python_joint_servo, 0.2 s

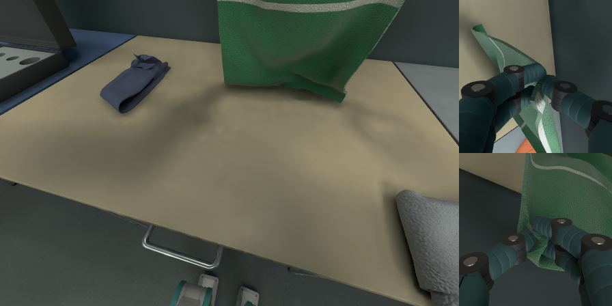R joints 89 61 -50 117 72 -87 -47, 509 -116 470, 56 17 -81, -47 87 -14, 0, tips 0 -6 146, 12 4 147, -12 8 148. L joints 90 64 -49 116 -104 87 56, 511 135 491, 56 -17 -81, 79 -21 58, 0, tips 0 12 145, 12 0 147, -12 -2 146. Torso joints 478. Base. Head 15 54. Camera 179 19 373, 57 15 -81, 26 -97 0
right.servo_j([1.549, 1.061, -0.875, 2.049, 1.260, -1.519, -0.812])
right.gripper.move(0.000)
right.move_thumb(0.000, -0.006, 0.146)
right.move_index(0.012, 0.004, 0.147)
right.move_middle(-0.012, 0.008, 0.148)
left.servo_j([1.572, 1.111, -0.849, 2.021, -1.817, 1.524, 0.974])
left.gripper.move(0.000)
left.move_thumb(0.000, 0.012, 0.145)
left.move_index(0.012, 0.000, 0.147)
left.move_middle(-0.012, -0.002, 0.146)
torso.move(0.478)
base.move(0.000, 0.000, 0.000)
head.move(0.261, 0.941)

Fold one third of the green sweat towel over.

right.servo_j([1.513, 1.090, -0.895, 2.145, 1.302, -1.514, -0.746])
right.move_thumb(0.000, 0.017, 0.132)
right.move_index(0.012, -0.013, 0.137)
right.move_middle(-0.012, -0.013, 0.138)
left.servo_j([1.519, 1.137, -0.845, 2.121, -1.776, 1.532, 1.039])
left.move_thumb(0.000, 0.001, 0.141)
left.move_index(0.012, 0.008, 0.143)
left.move_middle(-0.012, 0.004, 0.143)
head.move(0.261, 0.940)
